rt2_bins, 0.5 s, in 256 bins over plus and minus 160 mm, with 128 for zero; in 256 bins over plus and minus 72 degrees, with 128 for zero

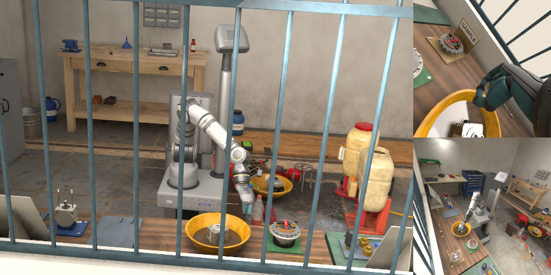R 491 282 950, 0 0 -100, 98 21 0, 4, tips 14 27 90, 15 49 91, 5 37 53. Base. Camera 1966 224 1796, -93 -6 -35, -9 99 5

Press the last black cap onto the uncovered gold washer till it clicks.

0 104 209 128 128 128 131 255 128 128 128 128 128 128 128 128 128 128 128 128
